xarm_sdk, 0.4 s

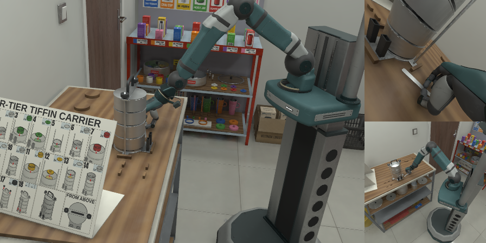R 663 -118 909, 7 -2 -100, 97 -21 7, 0, tips 17 35 106, 19 54 108, 6 44 66. Base. Camera 1079 1163 1620, -37 -82 -45, -92 38 6
arm.set_servo_cartesian([663.4, -117.6, 908.9, 175.9, 0.1, 77.6])
arm.set_gripper_position(0)
arm.move_thumb(17.5, 34.8, 105.8)
arm.move_index(18.8, 54.2, 108.0)
arm.move_middle(6.2, 43.8, 66.5)
base.move(0.0, 0.0, 0.0)

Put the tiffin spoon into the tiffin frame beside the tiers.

arm.set_servo_cartesian([663.4, -117.9, 927.9, 175.9, 0.1, 77.7])
arm.move_thumb(18.1, 36.6, 104.5)
arm.move_index(19.2, 51.1, 106.4)
arm.move_middle(6.2, 43.7, 64.4)
